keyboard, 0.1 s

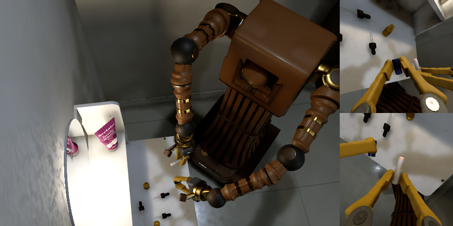R 80 1372 435, -3 95 -30, -41 26 87, 14. L 68 1376 339, -64 64 43, -27 -71 65, 15. Camera 1475, 2 90 43, 100 -2 0

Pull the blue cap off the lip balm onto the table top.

R> a7 f6 w2 i1 e1 j1 x14 L> d1 f7 k3 e1 l2 x15
